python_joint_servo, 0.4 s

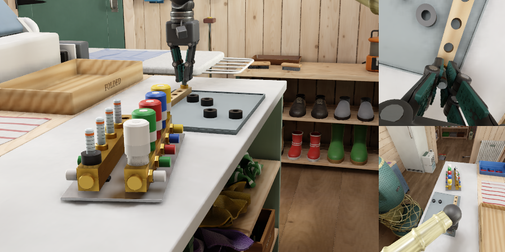R joints 124 53 57 106 -72 -81 -36, 718 -308 62, -1 1 -100, 99 -16 -1, 8. Torso joints 502. Camera 471 1144 350, 15 -95 -28, -99 -15 -2
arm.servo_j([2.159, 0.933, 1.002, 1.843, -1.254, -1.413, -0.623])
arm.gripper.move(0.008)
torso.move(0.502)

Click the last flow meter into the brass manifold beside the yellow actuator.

arm.servo_j([2.178, 0.927, 1.005, 1.835, -1.236, -1.429, -0.627])
arm.gripper.move(0.000)
